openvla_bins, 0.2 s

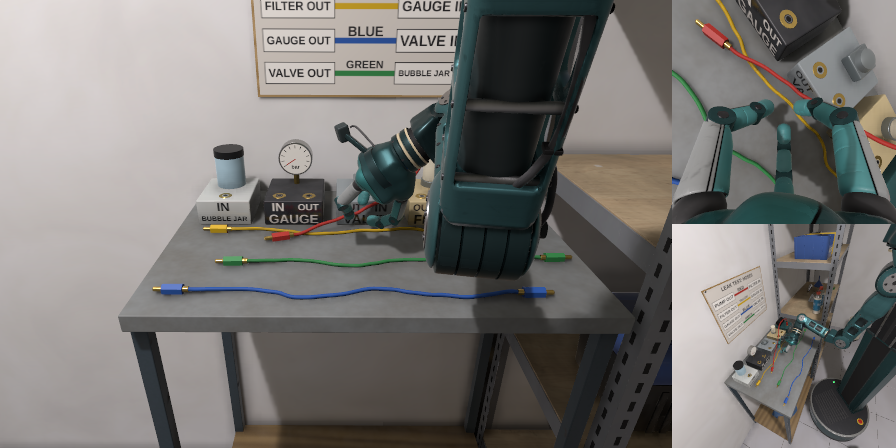R 45 -24 771, -28 47 84, 89 -20 41, 28, tips 0 -23 153, 19 11 152, -20 11 152. Base. Camera 384, 0 -90 -45

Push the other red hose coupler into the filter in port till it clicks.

110 128 128 105 136 163 40 128 131 128 126 126 128 130 127 128 128 128 128
